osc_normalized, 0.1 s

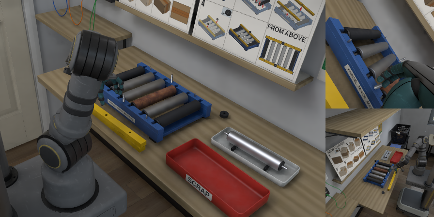R 342 208 99, 8 -7 -99, 97 22 6, 64, tips 13 1 105, 18 77 105, 4 77 105. Base. Camera -259 -650 766, 58 59 -56, 74 -68 5

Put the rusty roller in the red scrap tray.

[0.031, -0.004, 0.037, -0.038, -0.035, 0.113, -0.59, 0.000, 0.000, 0.000, 0.000, 0.000, 0.000, 0.000, 0.000, 0.000, 0.000, 0.000, 0.000]
